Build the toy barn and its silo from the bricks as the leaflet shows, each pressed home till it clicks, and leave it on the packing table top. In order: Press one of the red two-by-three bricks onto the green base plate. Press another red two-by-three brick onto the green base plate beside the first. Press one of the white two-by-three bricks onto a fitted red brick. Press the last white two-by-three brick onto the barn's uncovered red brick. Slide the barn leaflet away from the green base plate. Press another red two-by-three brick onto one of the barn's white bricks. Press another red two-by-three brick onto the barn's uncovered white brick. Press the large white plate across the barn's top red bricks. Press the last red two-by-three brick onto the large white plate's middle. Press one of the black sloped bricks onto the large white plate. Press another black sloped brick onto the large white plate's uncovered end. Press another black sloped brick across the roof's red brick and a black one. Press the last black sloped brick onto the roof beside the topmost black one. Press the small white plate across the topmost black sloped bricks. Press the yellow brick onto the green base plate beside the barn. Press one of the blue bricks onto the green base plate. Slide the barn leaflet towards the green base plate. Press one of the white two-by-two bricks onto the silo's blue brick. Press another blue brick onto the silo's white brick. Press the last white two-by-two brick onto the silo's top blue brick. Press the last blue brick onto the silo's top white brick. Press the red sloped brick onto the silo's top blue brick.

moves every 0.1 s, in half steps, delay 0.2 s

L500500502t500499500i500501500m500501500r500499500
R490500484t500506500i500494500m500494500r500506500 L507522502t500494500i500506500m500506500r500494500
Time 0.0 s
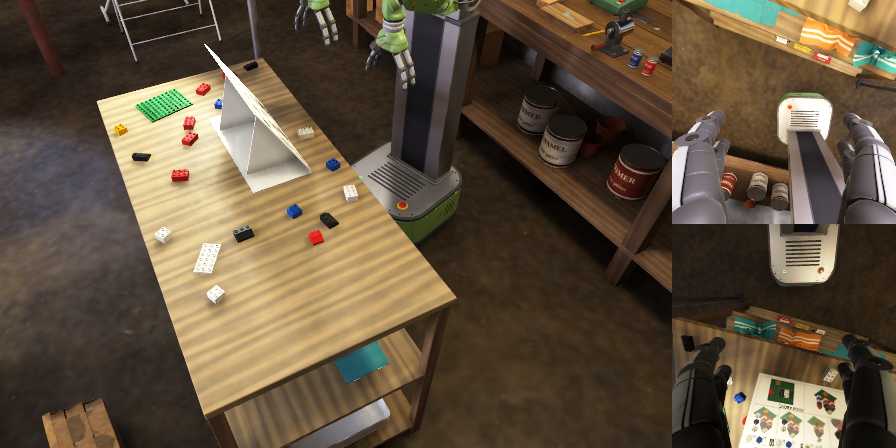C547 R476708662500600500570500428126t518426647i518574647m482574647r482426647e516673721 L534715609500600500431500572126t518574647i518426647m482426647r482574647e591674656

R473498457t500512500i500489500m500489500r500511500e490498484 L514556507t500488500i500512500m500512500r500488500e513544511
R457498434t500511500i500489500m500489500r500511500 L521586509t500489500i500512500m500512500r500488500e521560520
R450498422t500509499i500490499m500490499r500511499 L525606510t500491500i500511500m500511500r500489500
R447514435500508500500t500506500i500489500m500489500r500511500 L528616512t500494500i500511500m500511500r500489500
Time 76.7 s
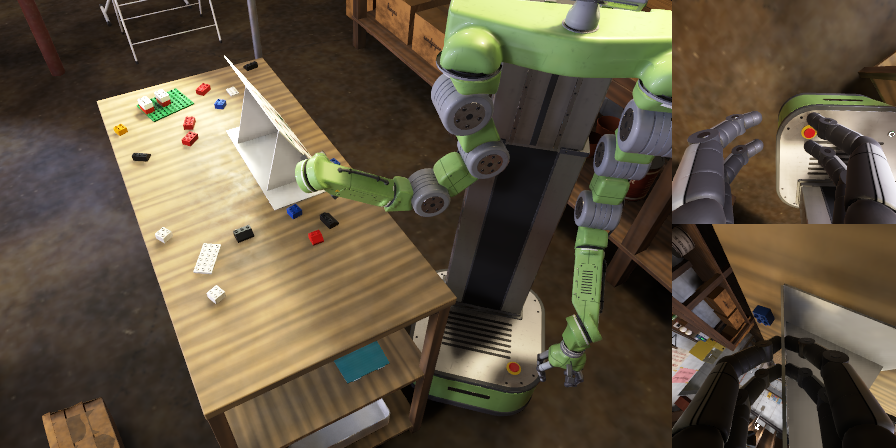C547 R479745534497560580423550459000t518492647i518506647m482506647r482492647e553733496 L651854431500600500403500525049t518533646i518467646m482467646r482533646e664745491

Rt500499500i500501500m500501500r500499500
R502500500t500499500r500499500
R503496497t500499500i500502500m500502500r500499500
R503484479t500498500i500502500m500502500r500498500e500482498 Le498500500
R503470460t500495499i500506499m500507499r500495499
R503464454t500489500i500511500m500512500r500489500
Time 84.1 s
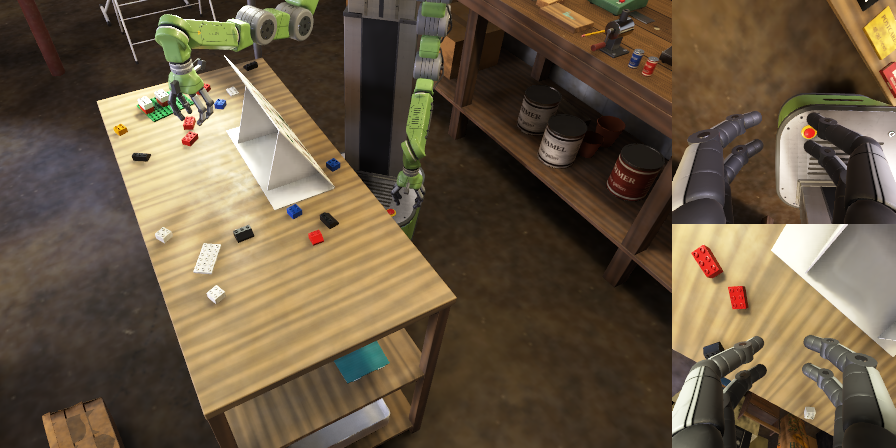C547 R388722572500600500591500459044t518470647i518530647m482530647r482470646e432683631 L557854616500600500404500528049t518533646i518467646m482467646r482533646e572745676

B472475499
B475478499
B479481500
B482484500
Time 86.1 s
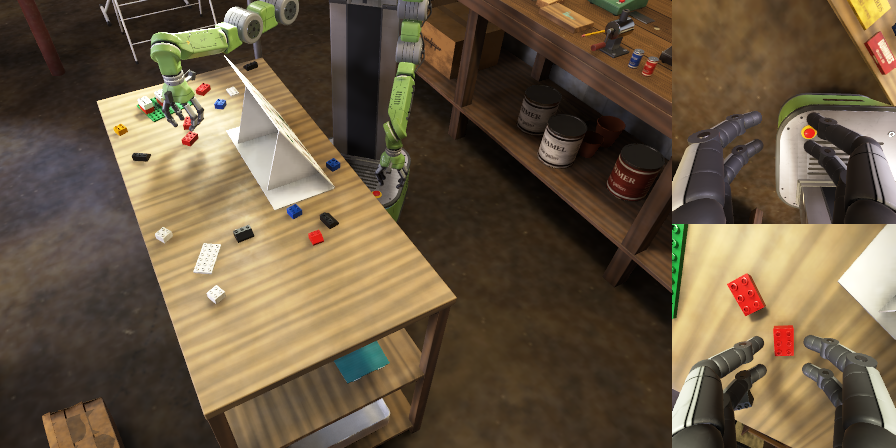C547 R374750593500600500592500462044t518470647i518530647m482530647r482470646e419698654 L545854640500600500404500529049t518533646i518467646m482467646r482533646e560745700

R502498501
hold
R502502501
R500514502500498500500
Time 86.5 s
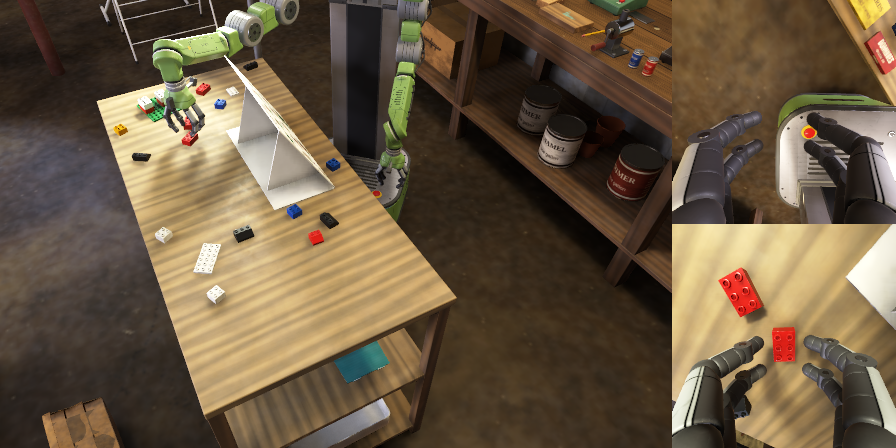C547 R374751592500600500592500462044t518470647i518530647m482530647r482470646e420699654 L546854640500600500404500529049t518533646i518467646m482467646r482533646e560745700

R500528500
R500534500
R502532500
R502518501
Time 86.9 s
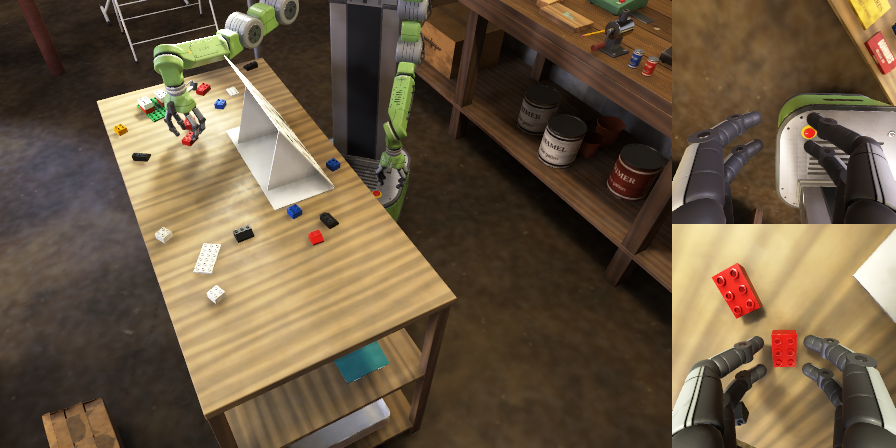C547 R373758592500600500593500463044t518470647i518530647m482530647r482470646e419701654 L545854640500600500404500529049t518533646i518467646m482467646r482533646e560745700

R502504501
hold
hold
hold
Rt500503500i500497500m500497500r500502500
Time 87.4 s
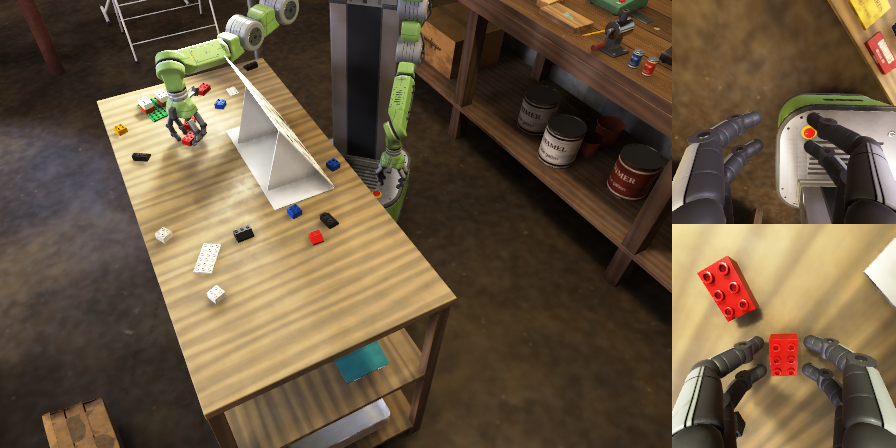C547 R374760592500600500593500462043t518471647i518530647m482529647r482471646e420703654 L546854640500600500404500529049t518533646i518467646m482467646r482533646e560745700

Rt500509500i500492500m500491500r500508500
Rt500512500i500488500m500488500r500512500
Rt500512500i500488500m500488500r500512500
Rt500501500i500497500m500498500r500503500
R500494502t500511495i500484494m500484494r500515494
R497472505500496500500t500522490i500469485m500469485r500530486
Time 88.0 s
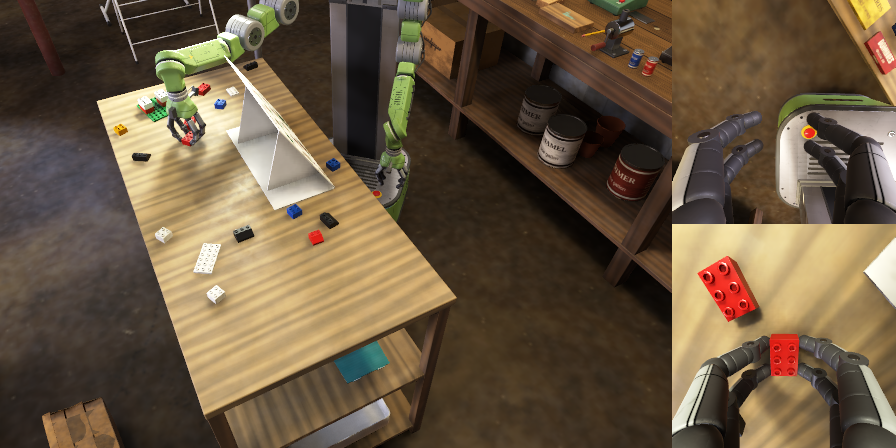C547 R373760592500600500593500462028t518479648i518523648m482522648r482478648e420703654 L546854640500600500404500529049t518533646i518467646m482467646r482533646e560745700

R489446515500490500500t500530484i500459476m500459476r500540477
R465448542500470500500t500529485i500460477r500539478
R440464568500450500500i500461478
R429472579500440500500m500461478r500538479
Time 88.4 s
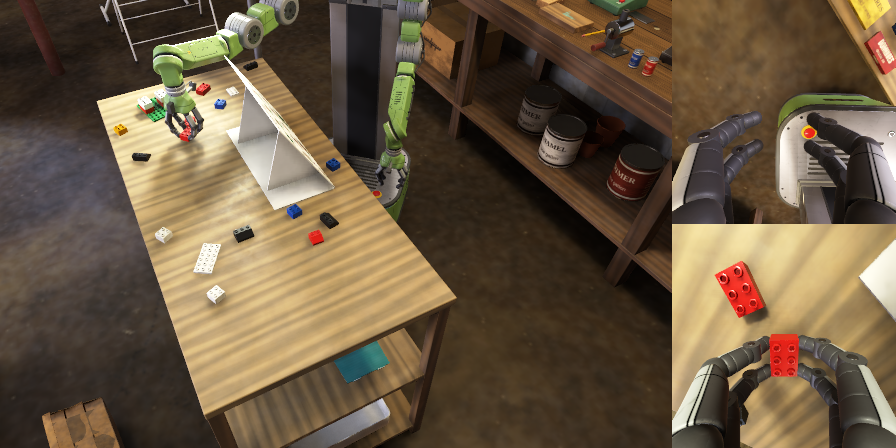C547 R371752594500600500595500469025t518480646i518521646m482520646r482479646e418699656 L546854640500600500404500529049t518533646i518467646m482467646r482533646e560745700

R425476582500436500500t500528486
R425476582500436500500
R427478582502436500500
R427476582500436502500
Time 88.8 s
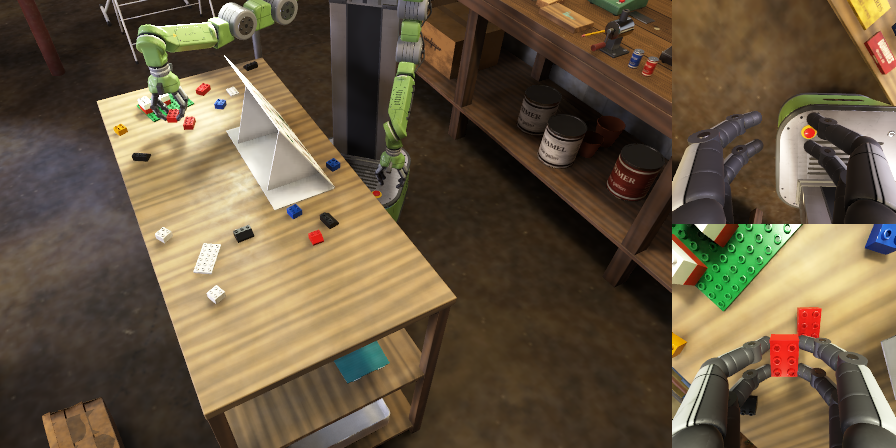C547 R355747612500600499599500514025t519481646i518521646m482520646r482479646e410695665 L545854640500600500404500529049t518533646i518467646m482467646r482533646e560745700

R431476579500440502500
R442478566500448502500e465478525
R457484550500460502500e471494517 Le500500502
R478490528500478502500e484500510
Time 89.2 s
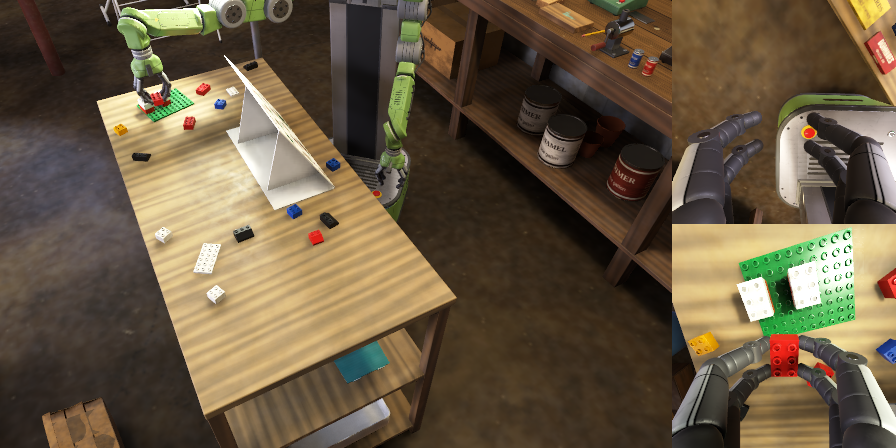C547 R338742630501600499580500560025t519481646i518521646m482520646r482479646e402688672 L545854640500600500404500529049t518533646i518467646m482467646r482533646e560745700

Re494498501
R502498501
hold
B500499500
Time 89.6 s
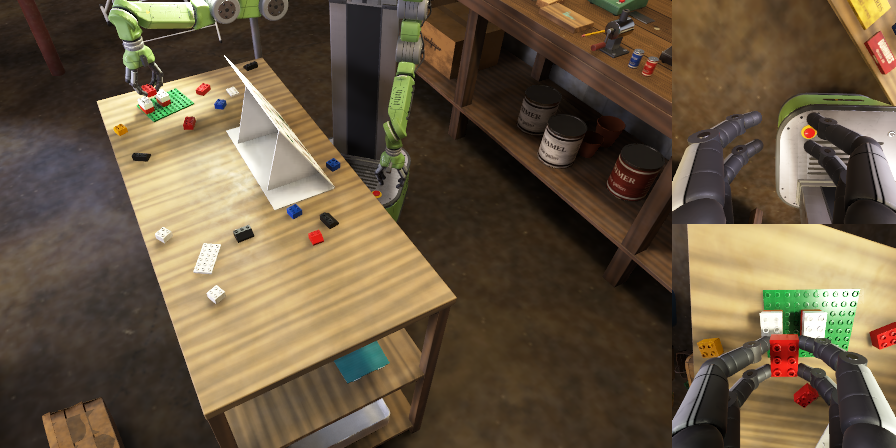C547 R335741634500600500574500567025t519481646i518521646m482520646r482479646e400688673 L545854640500600500404500529049t518533646i518467646m482467646r482533646e560745700

B501493500
B503484500
B504479500
B503485500
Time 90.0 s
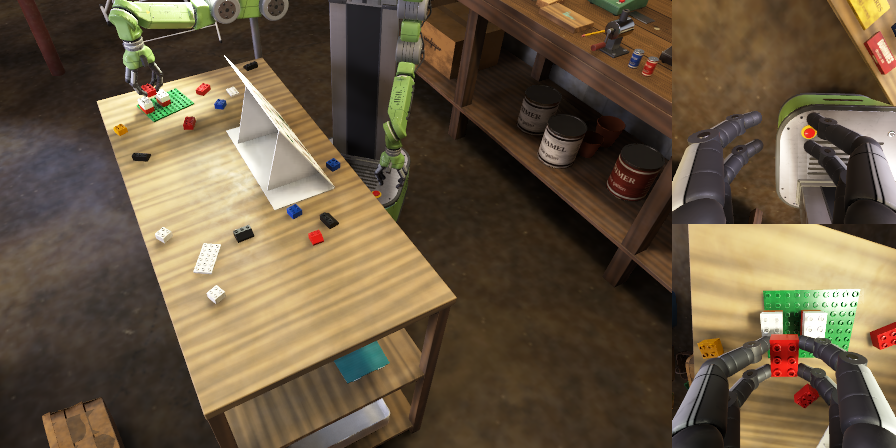C547 R333740634499600500574501567025t519481646i518521646m482520646r482479646e397688674 L543854640499600500404499529049t518533646i518467646m482467646r482533646e557745700

hold
R511492502500500500500
hold
hold
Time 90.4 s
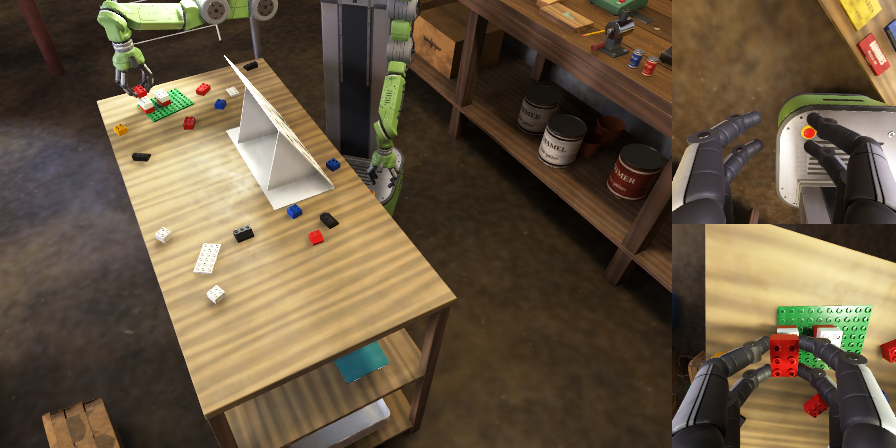C547 R326742635501600500574500567025t519481646i518521646m482520646r482479646e393688674 L537854641501600500404501529049t518533646i518467646m482467646r482533646e553745701

hold
R492504502
hold
hold
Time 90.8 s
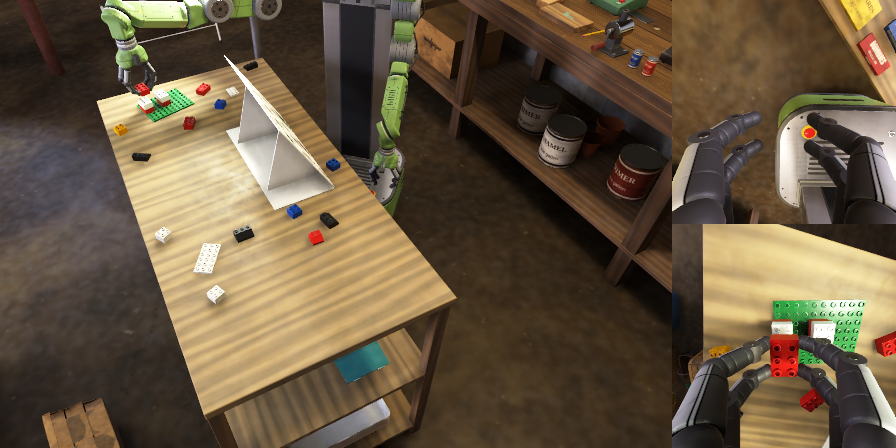C547 R328741634500600500574500567025t519481646i518521646m482520646r482479646e393688674 L539854641500600500404500529049t518533646i518467646m482467646r482533646e554745701

hold
R504498501
R504518501
R505534503
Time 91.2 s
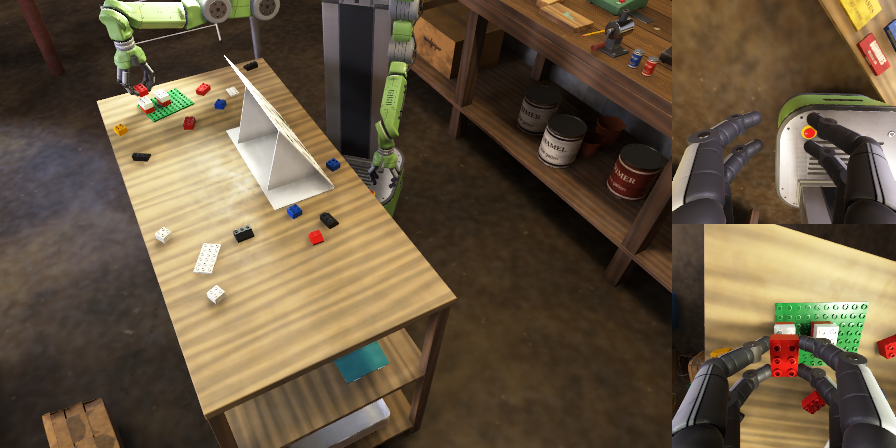C547 R328741634500600500574500567025t519481646i518521646m482520646r482479646e393688674 L539854641500600500404500529049t518533646i518467646m482467646r482533646e553745701

R505526503
R504506501
hold
hold
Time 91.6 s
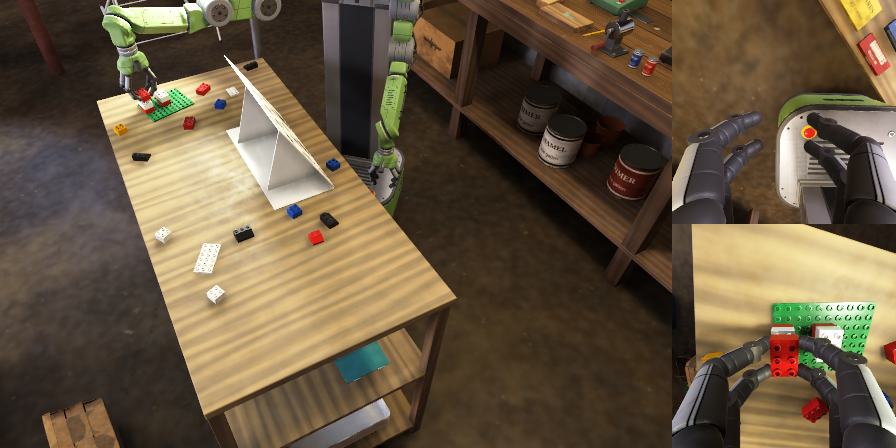C547 R328746634500600500574500567025t519481646i518521646m482520646r482479646e394692674 L538854641500600500404500529049t518533646i518467646m482467646r482533646e553745701

hold
hold
R498500500
R496502501500498500500
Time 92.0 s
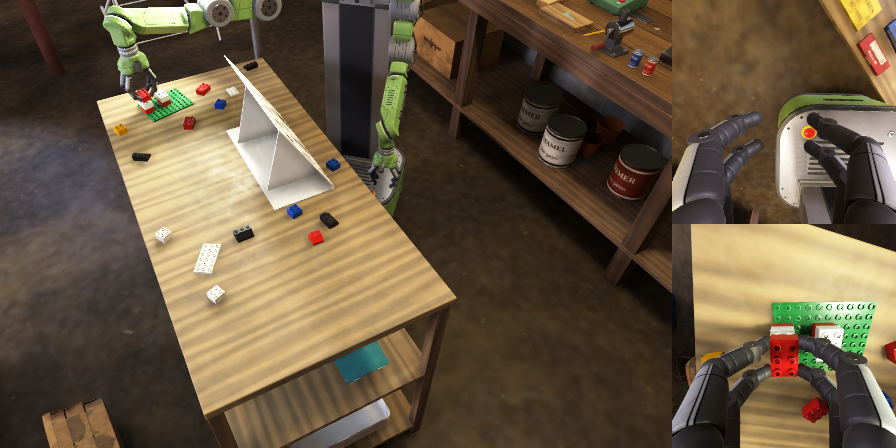C547 R328746634500600500574500567025t519481646i518521646m482520646r482479646e394692674 L538854641500600500404500529049t518533646i518467646m482467646r482533646e553745701

R499502502
R502502501
R502502501
R502504501
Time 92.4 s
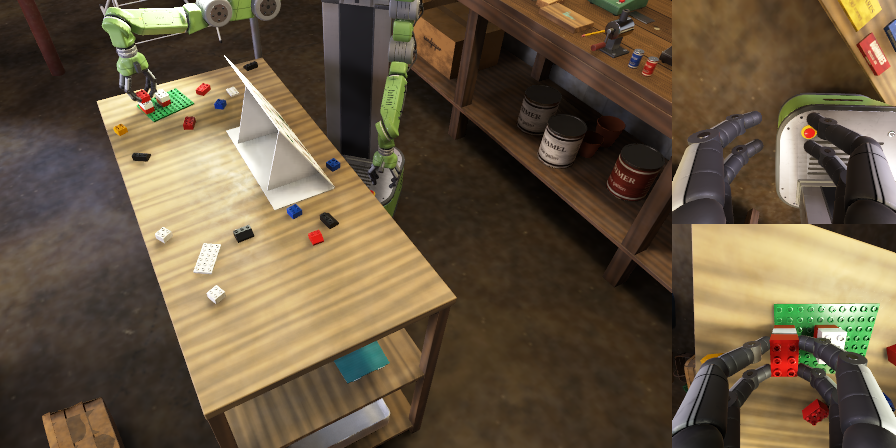C547 R328747634501600500573500568025t519481646i518521646m482520646r482479646e393692674 L538854641500600500404500529049t518533646i518467646m482467646r482533646e553745701

R502506501
R502512501
R502522501
R502532501500500500500
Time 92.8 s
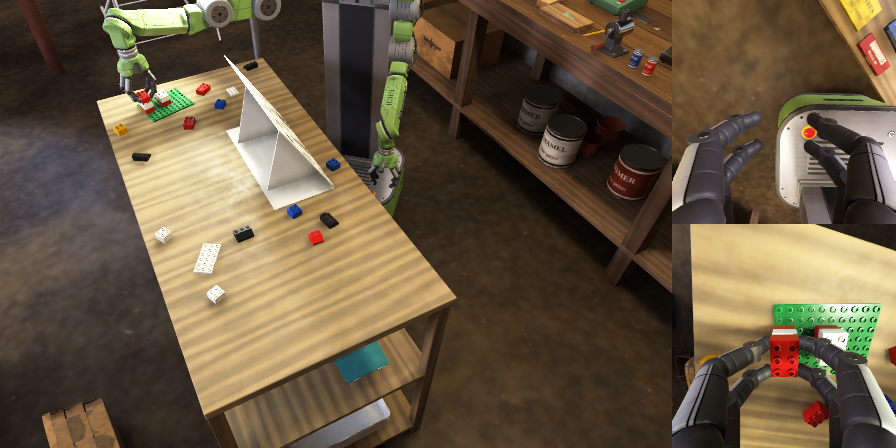C547 R328748634500600500573501568024t519481646i518521646m482520646r482480646e393692674 L539854641500600500404500529049t518533646i518467646m482467646r482533646e553745701

R502542501
R502550501
R502552501
R502550501
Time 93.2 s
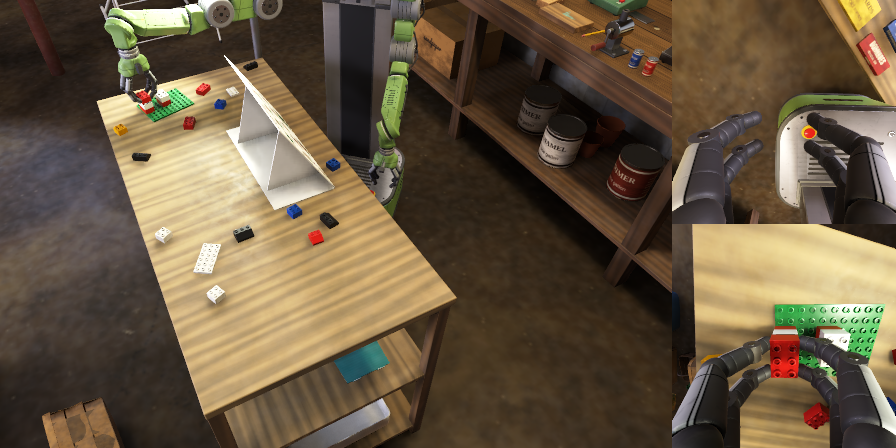C547 R328748634498600499573503568024t519481646i518522645m482521645r482480645e393693674 L539854641499600500404499529049t518533646i518467646m482467646r482533646e553745700

R502540501
R502530501
R502520501
R502512501
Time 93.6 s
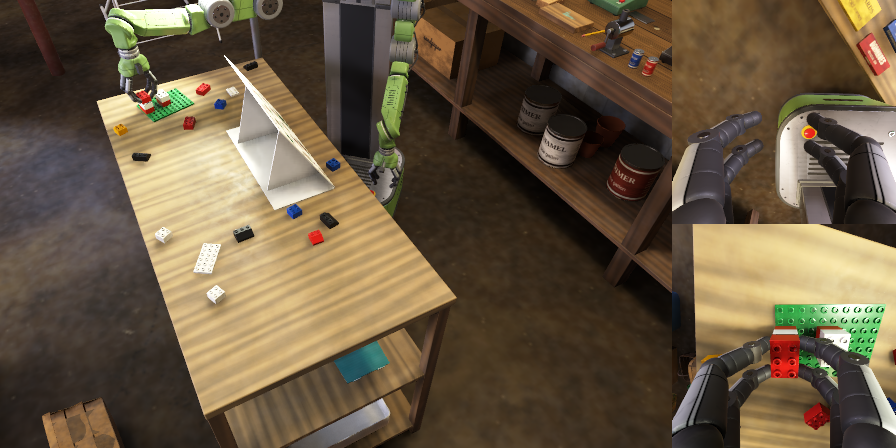C547 R328748634499600499573502568024t519481646i518522645m482521645r482480645e393693674 L539854641500600500404500529049t518533646i518467646m482467646r482533646e553745700

R502512501
hold
hold
R504502501
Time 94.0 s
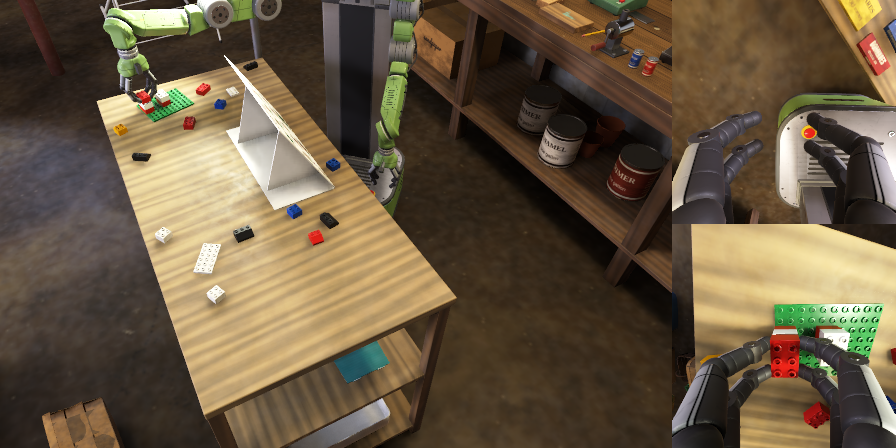C547 R328748634499600499573501568024t519481646i518522645m482521645r482480645e394693674 L539854641500600500404500529049t518533646i518467646m482467646r482533646e553745701

R504492501
hold
hold
R505496503
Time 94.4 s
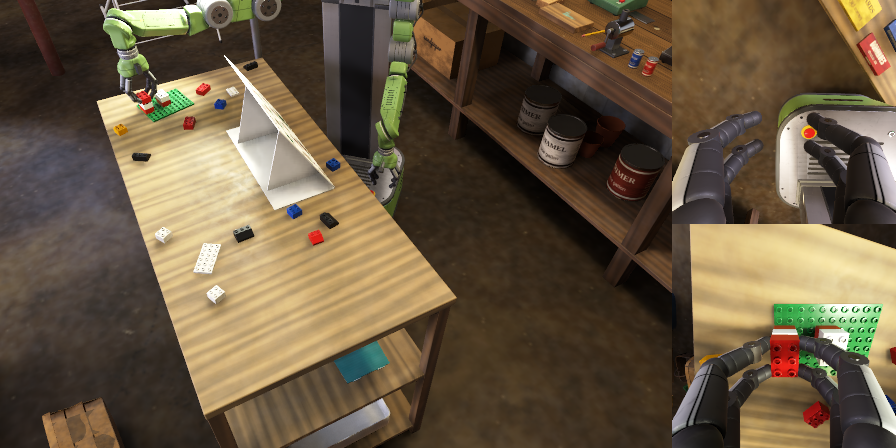C547 R328748634500600500573500568024t519481646i518522645m482521645r482480645e394692674 L538854641500600500404500529049t518533646i518467646m482467646r482533646e553745701

R505500503
R502508501
R500512500
R502520501
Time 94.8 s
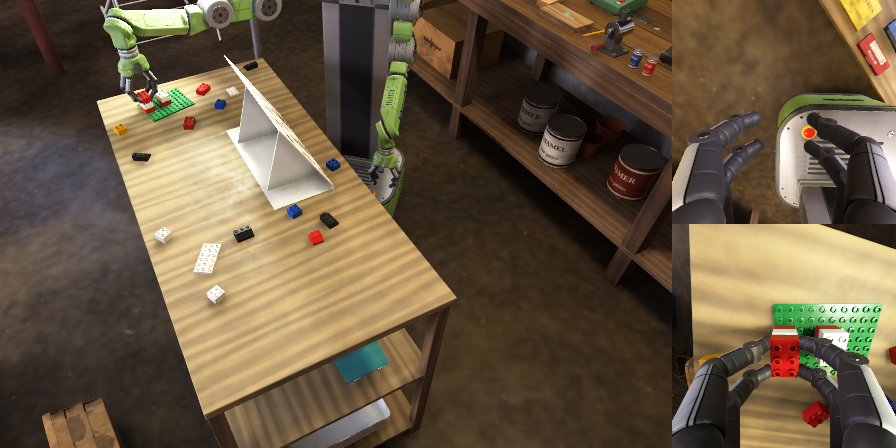C547 R328748634500600500573500568024t519481646i518522645m482521645r482480645e394693674 L539854641500600500404500529049t518533646i518467646m482467646r482533646e553745701

R502530501
R502540501
R502544501
R502546501
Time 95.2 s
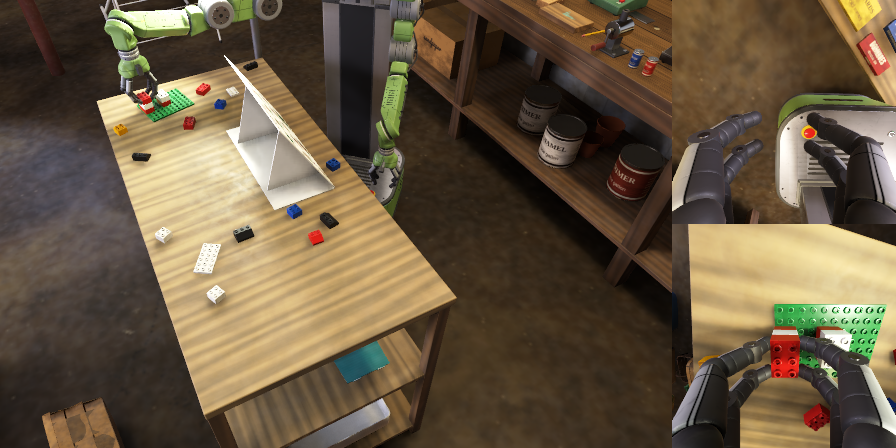C547 R328749634499600499573502568024t519481646i518522645m482521645r482480645e394694674 L539854641500600500404500529049t518533646i518467646m482467646r482533646e553745700

R502544501
R502536501
R502524501
R502516501
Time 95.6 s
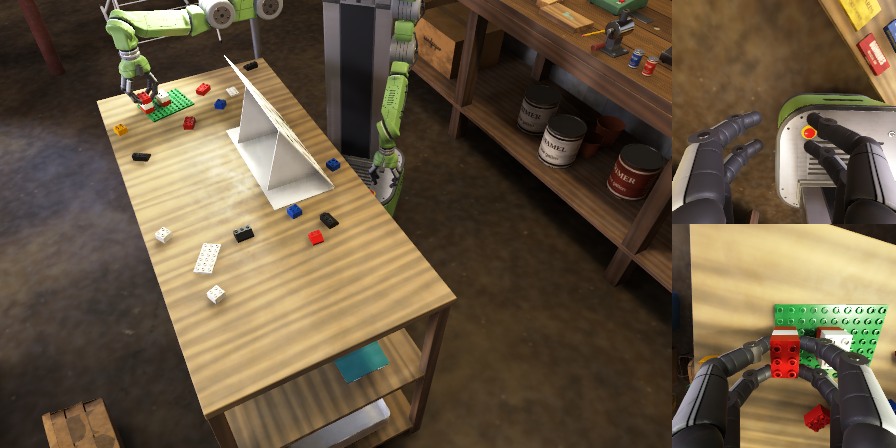C547 R328749634498600499573502568024t519481646i518522645m482521645r482480645e394694674 L539854641499600500404500529049t518533646i518467646m482467646r482533646e553745700

R502508501
R502506501
hold
hold
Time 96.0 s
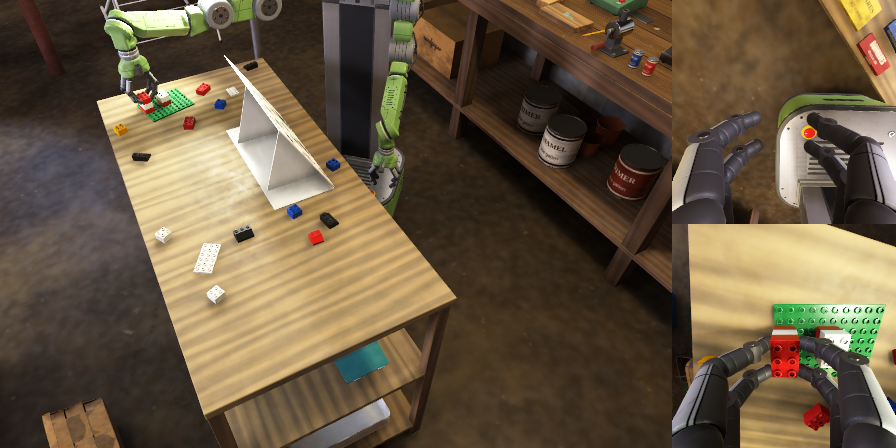C547 R328749634499600500573501568024t519481646i518522645m482521645r482480645e394694674 L539854641500600500404500529049t518533646i518467646m482467646r482533646e553745701

R502502501500498498500t500514494i500478492m500478492r500521492
R502498501t500501500i500499500m500499500r500501500
R502496501t500499500i500501500m500501500r500499500
R502498501500500500500t500499500i500501500m500501500r500499500
Rt500498500i500501500m500501500r500499500
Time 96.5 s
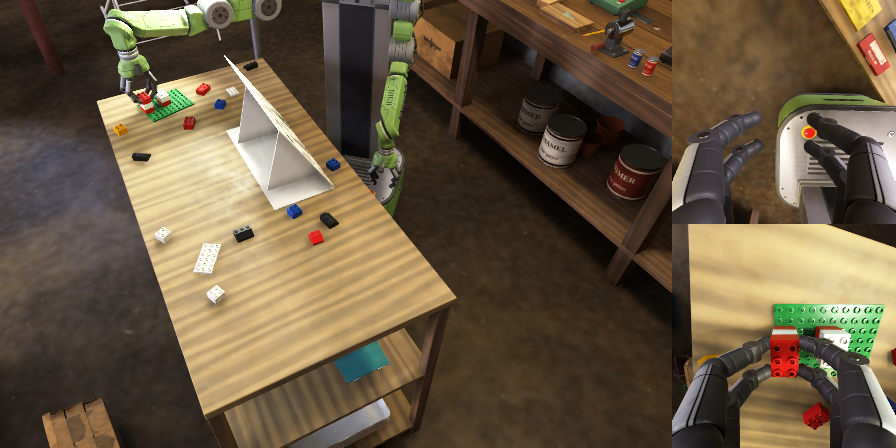C547 R328749634500600499573500569028t519479646i518524646m482523646r482478646e394693674 L538854641500600500404500529049t518533646i518467646m482467646r482533646e553745701

R504492501t500498500i500501500m500502500r500498500
R508466500500502500500t500492500i500506500m500507500r500493500
R517442496500508500500i500506500m500506500r500493500
R550454477500524500500i500504500
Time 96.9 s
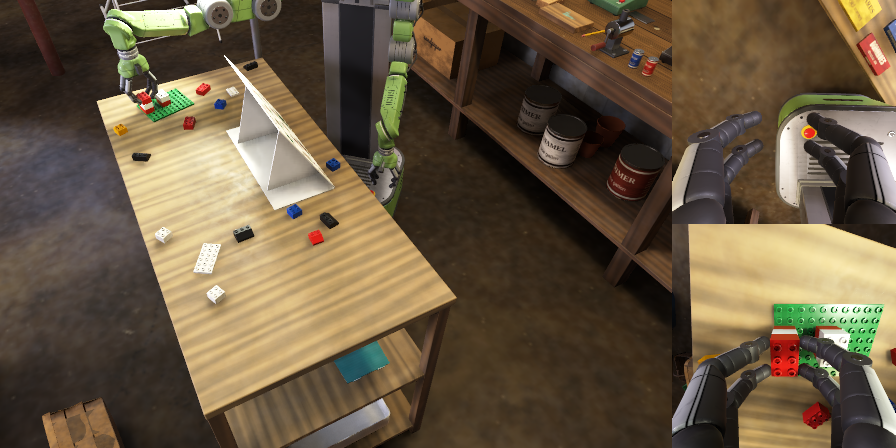C547 R328748634500600500573500568032t519477646i518525646m482524646r482476646e394692674 L538854641500600500404500529049t518533646i518467646m482467646r482533646e553745701

R585486459500542500500
R603512450502552500500
R608526447502554500500
R610532446500556500500
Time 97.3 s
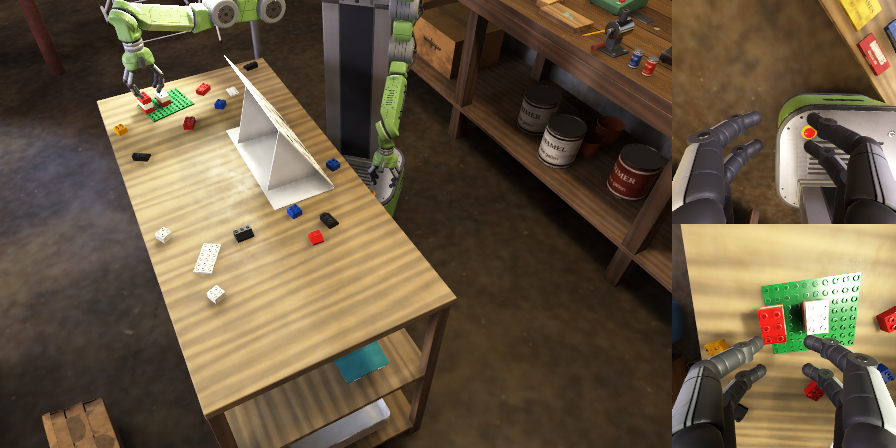C547 R344742626499600500589501545043t519470646i518530646m482530646r482470646e404696672 L539854641500600500404500529049t518533646i518467646m482467646r482533646e553745701

R606534447500554498500
R587532458500542498500
R561530473500530498500
R532520486500516498500
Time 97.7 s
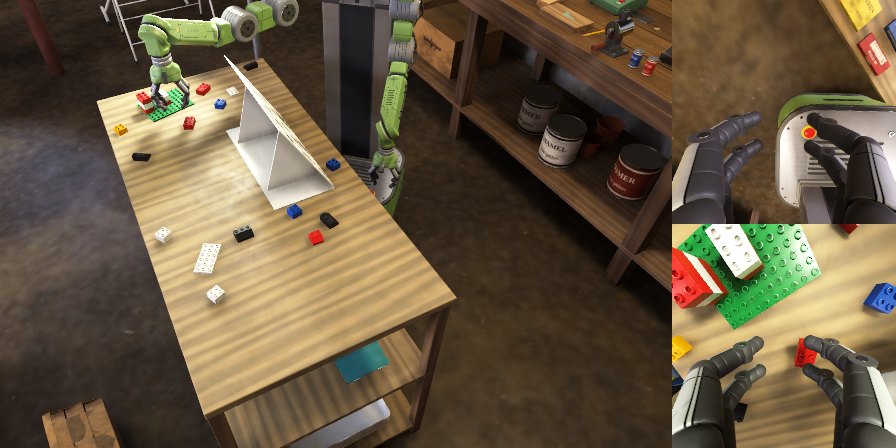C547 R363748616499600500599501512043t519470646i518530646m482530646r482470646e416707670 L539854641500600500404500529049t518533646i518467646m482467646r482533646e553745701

R511506495
hold
hold
hold
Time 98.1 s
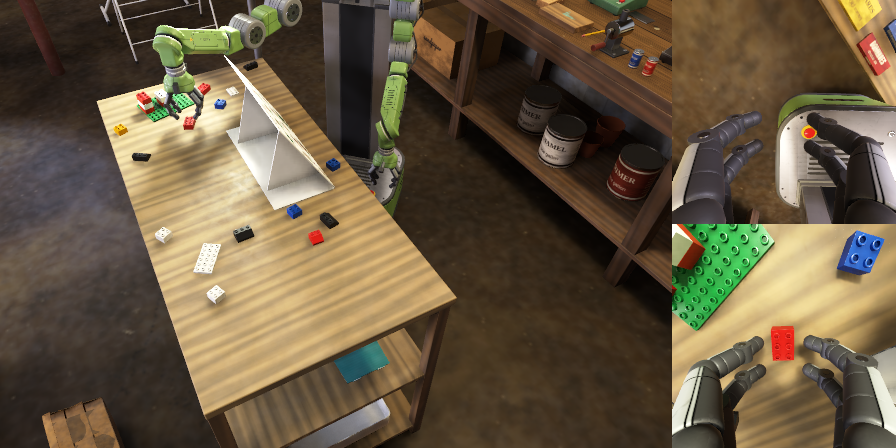C547 R369751613500600500600500502043t519470646i518530646m482530646r482470646e418709669 L538854641500600500404500529049t518533646i518467646m482467646r482533646e553745701

hold
R500516502
R500532502
R499536504
R500532502
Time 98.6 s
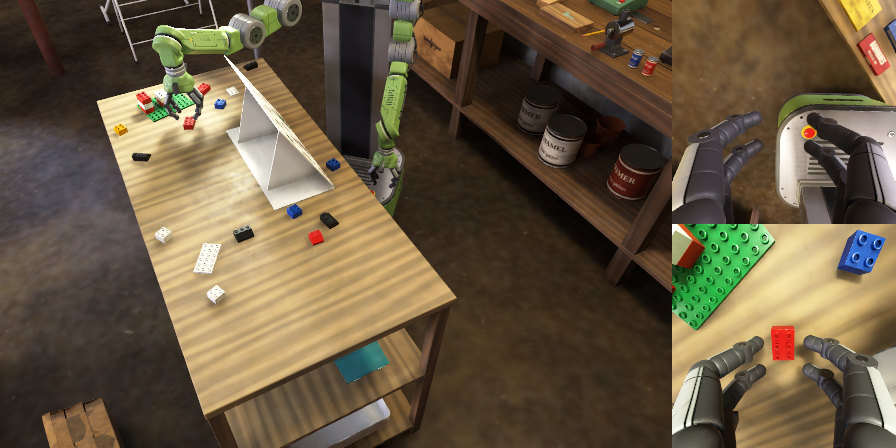C547 R369755613500600500600500502043t519470646i518530646m482530646r482470646e418711670 L539854641500600500404500529049t518533646i518467646m482467646r482533646e553745701

R500520502
hold
hold
hold
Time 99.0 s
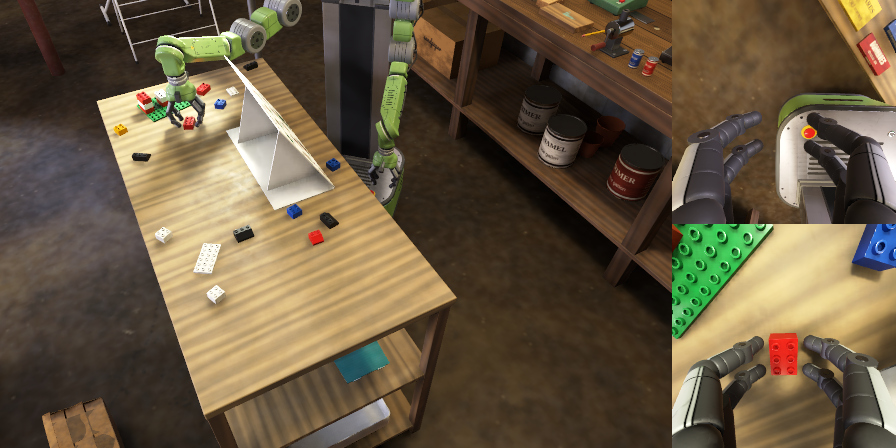C547 R369760613500600500600500502043t519470646i518530646m482530646r482470646e419714670 L539854641500600500404500529049t518533646i518467646m482467646r482533646e553745701

hold
Rt500502500i500498500m500498500r500502500
Rt500507500i500492500m500492500r500508500
Rt500511500i500489500m500489500r500511500
Rt500511500i500489500m500489500r500511500
Rt500504500i500496500m500496500r500504500
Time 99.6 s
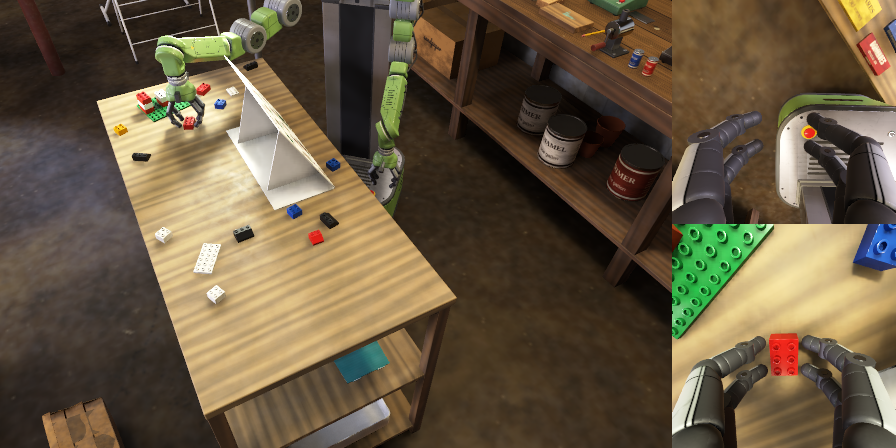C547 R369760613500600500600500502029t519478646i518523646m482523646r482477646e419714670 L539854641500600500404500529049t518533646i518467646m482467646r482533646e553745701

R501494504t500509497i500485495m500485495r500514495
R494468510500496500500t500519491i500470486m500470486r500529487
R483440523500486500500t500527486i500460478m500461478r500538479
R457440552500468500500
